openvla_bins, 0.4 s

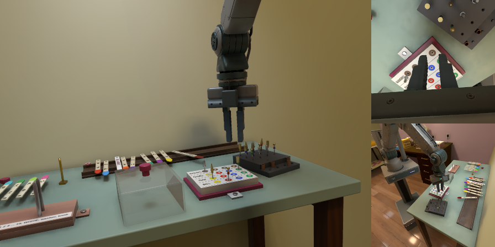R 118 32 638, 8 98 16, 93 -1 -37, 16. Camera 232, -8 -98 -16

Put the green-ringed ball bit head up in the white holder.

158 132 141 127 116 127 37
